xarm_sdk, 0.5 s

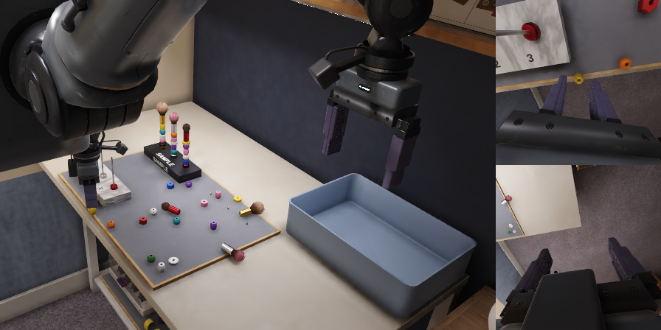R 344 -408 485, 0 0 -100, 0 -100 0, 94. L 237 307 58, 1 0 -100, -35 -94 0, 38. Base. Camera -151 -746 792, 57 66 -49, 78 -62 7
right.set_servo_cartesian([344.3, -408.4, 485.1, -180.0, 0.0, 0.0])
right.set_gripper_position(850)
left.set_servo_cartesian([236.8, 306.8, 58.2, -179.9, -0.3, -20.3])
left.set_gripper_position(341)
base.move(0.0, 0.0, 0.0)

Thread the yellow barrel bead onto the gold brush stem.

right.set_servo_cartesian([344.4, -408.6, 485.2, -180.0, 0.0, 0.0])
left.set_servo_cartesian([237.2, 305.5, 25.5, -180.0, 0.1, -20.0])
base.move(0.0, 0.2, 0.0)
